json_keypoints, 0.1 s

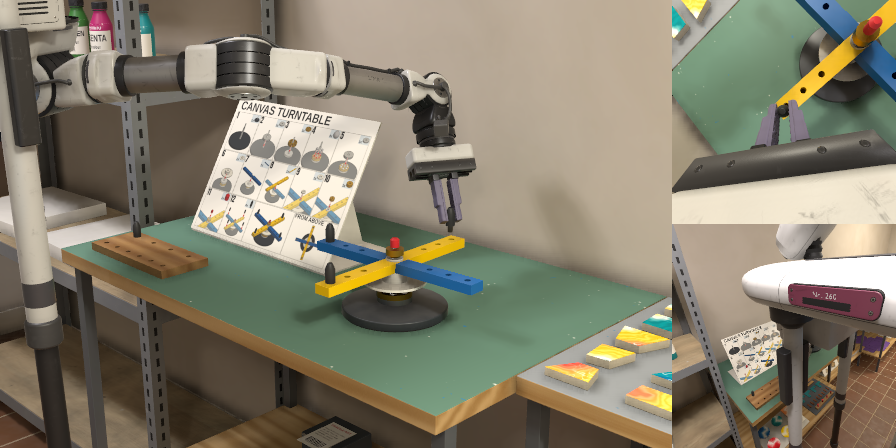R 722 -488 132, -24 -45 -86, -88 47 0, 14. Base. Camera -508 -1526 603, 65 70 -29, 73 -68 -2
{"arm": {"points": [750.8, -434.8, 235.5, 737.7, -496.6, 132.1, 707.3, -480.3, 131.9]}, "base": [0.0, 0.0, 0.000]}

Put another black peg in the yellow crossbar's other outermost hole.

{"arm": {"points": [746.5, -441.3, 227.9, 730.1, -500.8, 124.1, 706.6, -488.1, 123.9]}, "base": [0.0, -0.1, 0.000]}
